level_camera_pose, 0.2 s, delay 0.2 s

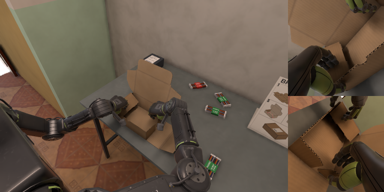R 72 695 546, 16 96 21, -81 1 59, 29, tips 15 26 124, 21 69 125, 4 70 125, -13 70 121, -28 72 109. L -127 687 591, -15 94 31, -61 16 -78, 46, tips 15 -17 125, 21 -78 126, 4 -78 125, -13 -79 121, -28 -74 109. Base. Camera 759, 0 70 72, 100 0 0
R518674386516596521419501559029t500500500i500500500m500500500r500500500l500500500 L468672398485594531439516422046t500500500i500500500m500500500r500500500l500500500 B500500500

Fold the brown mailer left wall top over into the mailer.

R518679387517596522419501558018t500505500i500495500m500493500r500492500l500492500 L467674398484595528440513421044t500499500m500501500r501506500l500499500
